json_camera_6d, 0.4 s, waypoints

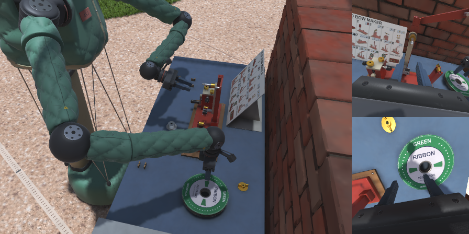R 139 227 1200, 0 71 70, -22 68 -70, 66. L 63 -149 1373, 93 36 6, -22 68 -70, 31. Base. Camera 1131, 0 -72 -70
{"right": {"position": [0.139, 0.227, 1.200], "rotation": [0.976, 0.150, -0.157, -0.218, 0.683, -0.697], "gripper": 0.066}, "left": {"position": [0.063, -0.149, 1.373], "rotation": [0.290, -0.639, -0.712, -0.216, 0.681, -0.699], "gripper": 0.031}, "base": [0.000, 0.000, 0.000]}

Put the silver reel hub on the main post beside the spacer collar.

{"right": {"position": [0.139, 0.227, 1.200], "rotation": [0.976, 0.151, -0.157, -0.218, 0.683, -0.697], "gripper": 0.066}, "left": {"position": [-0.008, -0.103, 1.420], "rotation": [0.667, -0.422, -0.615, -0.215, 0.681, -0.700], "gripper": 0.031}, "base": [0.000, 0.000, 0.000]}
